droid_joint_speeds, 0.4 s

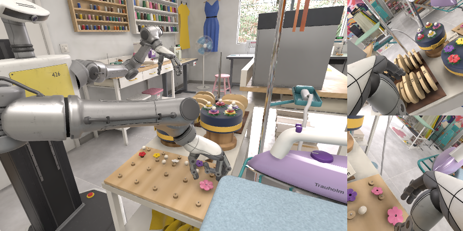R joints 88 37 -85 72 -107 50 -136, 739 -15 65, -1 0 -100, 95 32 -1, 49, tips 13 18 134, 25 83 135, 7 83 135, -11 43 71. L joints -10 78 50 114 -94 96 -168, 403 502 270, 0 0 -100, -100 0 0, 104, tips 9 10 133, 25 -112 135, 6 -113 135, -11 -113 131. Torso joints 581. Base. Camera 831 -468 452, -36 85 -38, 93 37 -5

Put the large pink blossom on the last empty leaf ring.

[-0.02, -0.02, -0.01, -0.01, -0.03, -0.02, 0.03, 0.53, 0.000, 0.000, 0.000, 0.000, 0.000, 0.000, 0.000, 0.000, 0.000, 0.000, 0.000, 0.000, 0.00, 0.00, 0.00, 0.00, 0.00, 0.00, 0.00, 0.00, 0.000, 0.000, 0.000, 0.000, 0.000, 0.000, 0.000, 0.000, 0.000, 0.000, 0.000, 0.000, 0.000, 0.000, 0.000, 0.000]
